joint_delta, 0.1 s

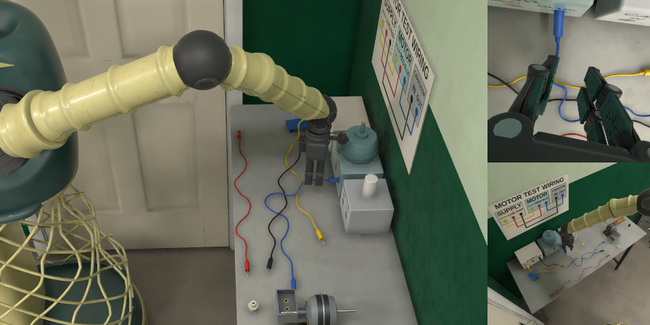R joints 121 12 26 86 -42 -45 52, 843 -126 91, 2 0 -100, -29 -96 0, 36. Torso joints 696. Camera 458 -1335 1323, 11 72 -69, 99 -15 0

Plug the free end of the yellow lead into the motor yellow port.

R523507460525535522611500 T499
